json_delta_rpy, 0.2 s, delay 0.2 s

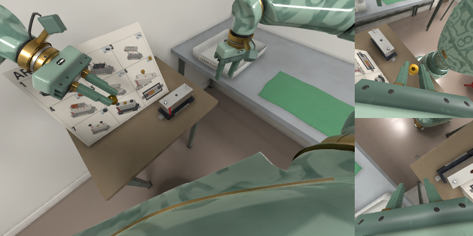R 471 -338 150, 0 0 -100, 0 100 0, 47. L 433 62 233, -37 -62 -69, -88 47 6, 24. Base. Camera 170 -25 482, 48 -18 -86, -36 -93 0

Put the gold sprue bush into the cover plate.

{"left": {"position": {"x": 12.6, "y": -45.8, "z": -20.8}, "rotation": {"roll": -1.0, "pitch": -0.2, "yaw": 8.0}, "grip": 0.00}}
